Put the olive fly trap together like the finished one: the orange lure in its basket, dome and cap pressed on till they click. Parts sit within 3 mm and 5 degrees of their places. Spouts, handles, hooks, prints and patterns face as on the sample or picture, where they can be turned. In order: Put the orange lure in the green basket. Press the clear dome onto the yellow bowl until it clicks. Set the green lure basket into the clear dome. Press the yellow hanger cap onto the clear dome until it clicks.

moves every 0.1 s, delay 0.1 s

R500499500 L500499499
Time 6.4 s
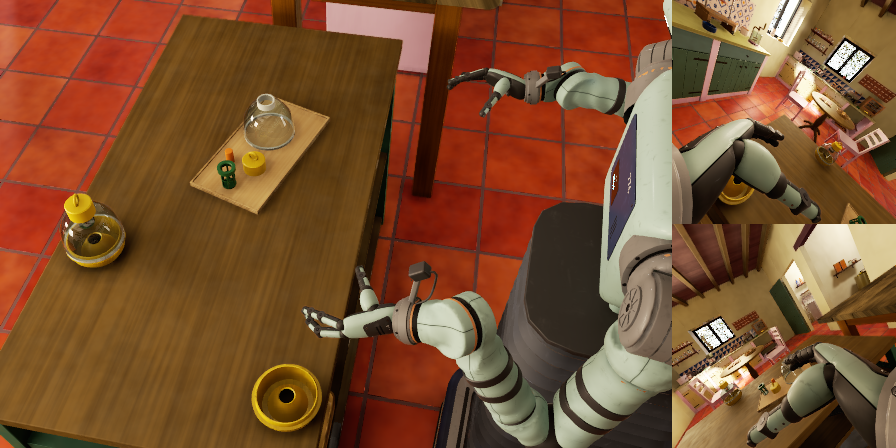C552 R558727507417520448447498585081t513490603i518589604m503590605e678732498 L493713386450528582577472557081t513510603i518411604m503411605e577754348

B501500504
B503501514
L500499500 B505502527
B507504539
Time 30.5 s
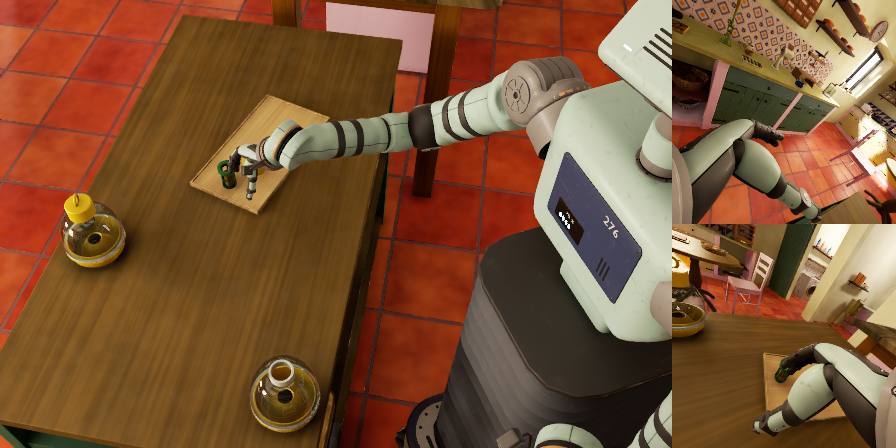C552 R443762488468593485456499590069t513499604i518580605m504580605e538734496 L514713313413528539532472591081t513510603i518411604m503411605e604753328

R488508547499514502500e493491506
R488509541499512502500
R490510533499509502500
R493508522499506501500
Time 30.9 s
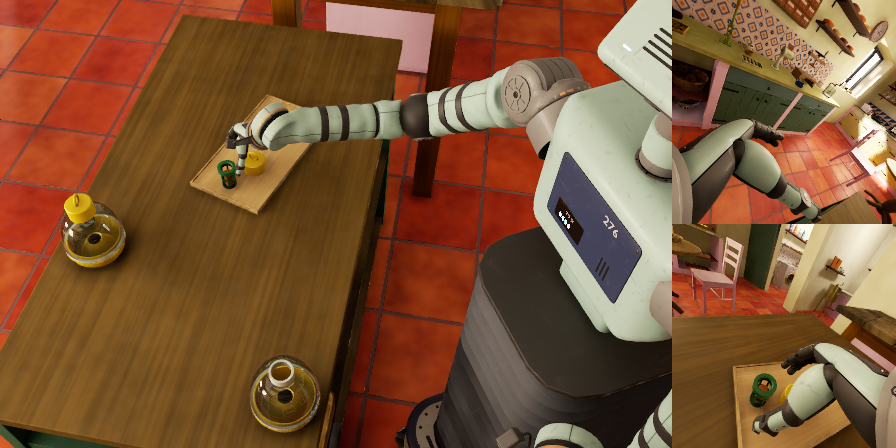C552 R438767506463592489473500596069t513499604i518580605m504580605e535731498 L514713313413528539532472591081t513510603i518411604m503411605e604753328

R497504510
hold
R500498499501500501500
hold
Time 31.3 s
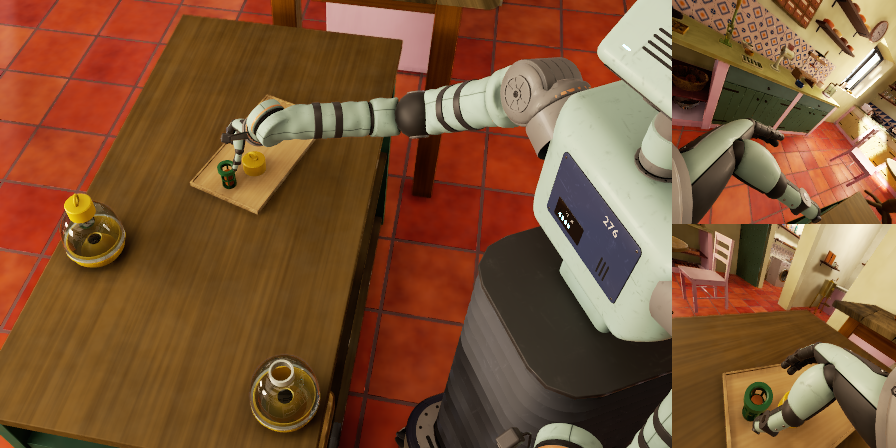C552 R436769509462592490475500597069t513499604i518580605m504580605e534730498 L514713313413528539532472591081t513510603i518411604m503411605e604753328

R501498499
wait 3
R502498498
hold
hold
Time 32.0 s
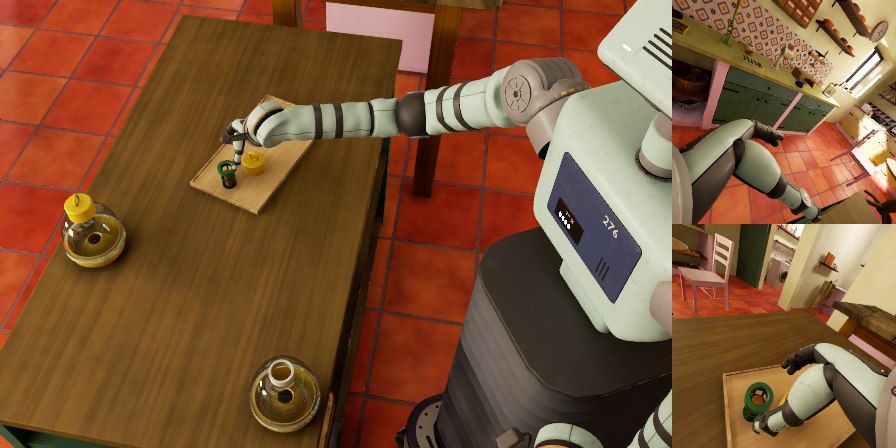C552 R436769509462592490475500597069t513499604i518580605m504580605e534730498 L514713313413528539532472591081t513510603i518411604m503411605e604753328

hold
R498506498t500505500i500495500m500495500
R494513497
R494514497t500505500i500495500
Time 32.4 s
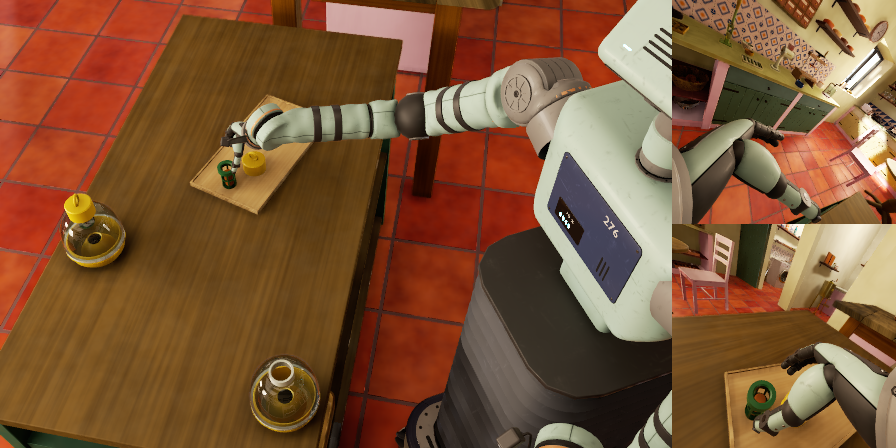C552 R435772508462592490475500597062t513502605i518576605m504577605e532730496 L514713313413528539532472591081t513510603i518411604m503411605e604753328

R495512498t500504500m500499500
R496509498t501515500i500490500m500495500
R498506498t500503500i500498500m500499500
R500502499t500512499i500492499m500494499
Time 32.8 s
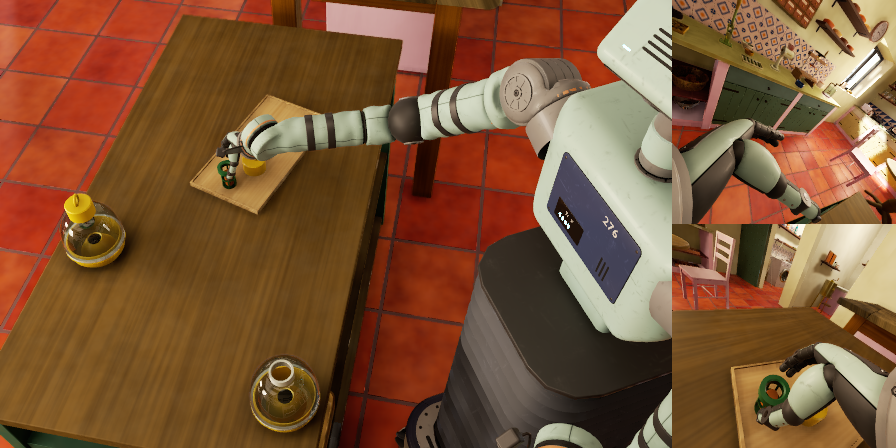C552 R433777508462592490475500597047t513511605i518569605m504573605e530730494 L514713313413528539532472591081t513510603i518411604m503411605e604753328

Rt499494500i500504500m500500499
Rm500501500
Rm500502500
hold
